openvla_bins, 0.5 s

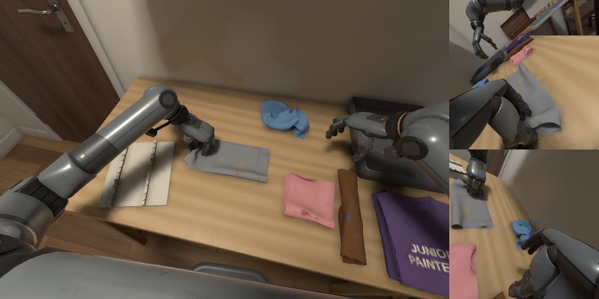R 330 -13 570, -1 55 84, -43 -76 49, 72, tips 17 2 124, 28 91 125, 6 91 124, -16 91 121. L -72 4 685, 5 58 81, -97 -17 17, 24, tips 16 -9 124, 24 -50 125, 6 -50 125, -13 -48 121. Base. Head 8 55. Camera 580, 0 -57 -82

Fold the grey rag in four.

128 128 128 128 128 128 192 128 128 128 128 128 128 128 128 128 128 128 128 128 128 128 128 128 128 0 130 110 124 127 137 125 128 133 126 128 128 128 128 128 128 128 128
